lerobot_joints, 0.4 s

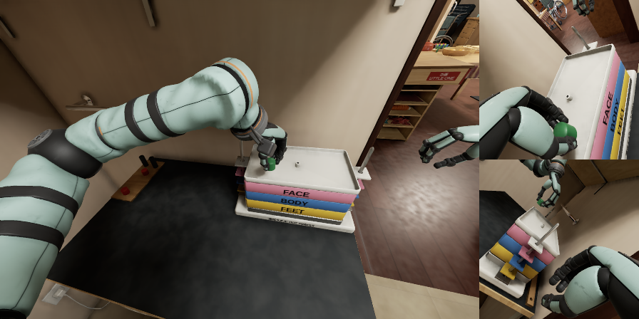R joints 73 64 -24 59 155 -109 -29, 623 -317 197, 5 34 -94, 21 91 35, 14, tips 13 26 105, 18 53 105, 3 53 105. L joints 100 54 -54 111 104 -97 77, 532 38 223, -1 0 -100, -84 55 1, 17, tips 12 -24 104, 18 -54 105, 3 -55 105. Torso joints 130. Base. Head 14 24. Camera 235 21 484, 73 22 -64, 23 -97 -7
{"right_j1.pos": 73.4, "right_j2.pos": 64.4, "right_j3.pos": -23.8, "right_j4.pos": 58.8, "right_j5.pos": 155.5, "right_j6.pos": -109.1, "right_j7.pos": -29.3, "right_grip.pos": 17, "right_thumb_x.pos": 13.1, "right_thumb_y.pos": 26.1, "right_thumb_z.pos": 104.5, "right_index_x.pos": 17.6, "right_index_y.pos": 52.6, "right_index_z.pos": 105.3, "right_middle_x.pos": 3.0, "right_middle_y.pos": 52.8, "right_middle_z.pos": 105.4, "left_j1.pos": 100.5, "left_j2.pos": 54.0, "left_j3.pos": -53.9, "left_j4.pos": 111.5, "left_j5.pos": 103.9, "left_j6.pos": -96.6, "left_j7.pos": 76.6, "left_grip.pos": 21, "left_thumb_x.pos": 12.5, "left_thumb_y.pos": -24.5, "left_thumb_z.pos": 104.5, "left_index_x.pos": 17.6, "left_index_y.pos": -54.0, "left_index_z.pos": 104.9, "left_middle_x.pos": 3.0, "left_middle_y.pos": -54.7, "left_middle_z.pos": 105.0, "t1.pos": 130.4, "forward.pos": 0.0, "left.pos": 0.0, "turn_left.pos": 0.0, "pan.pos": 13.9, "tilt.pos": 24.1}

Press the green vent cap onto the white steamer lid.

{"right_j1.pos": 73.3, "right_j2.pos": 64.4, "right_j3.pos": -23.8, "right_j4.pos": 58.9, "right_j5.pos": 155.5, "right_j6.pos": -109.1, "right_j7.pos": -29.3, "right_grip.pos": 18, "right_thumb_x.pos": 13.1, "right_thumb_y.pos": 26.2, "right_thumb_z.pos": 104.5, "right_index_x.pos": 17.7, "right_index_y.pos": 52.6, "right_index_z.pos": 105.4, "right_middle_x.pos": 2.8, "right_middle_y.pos": 53.3, "right_middle_z.pos": 104.7, "left_j1.pos": 104.2, "left_j2.pos": 41.9, "left_j3.pos": -56.9, "left_j4.pos": 95.1, "left_j5.pos": 98.4, "left_j6.pos": -95.8, "left_j7.pos": 73.9, "left_grip.pos": 3, "left_thumb_x.pos": 12.8, "left_thumb_y.pos": -34.9, "left_thumb_z.pos": 101.5, "left_index_x.pos": 17.3, "left_index_y.pos": -49.5, "left_index_z.pos": 103.7, "left_middle_x.pos": 3.6, "left_middle_y.pos": -50.2, "left_middle_z.pos": 103.5, "t1.pos": 130.4, "forward.pos": 0.0, "left.pos": 0.0, "turn_left.pos": 0.0, "pan.pos": 13.7, "tilt.pos": 24.2}
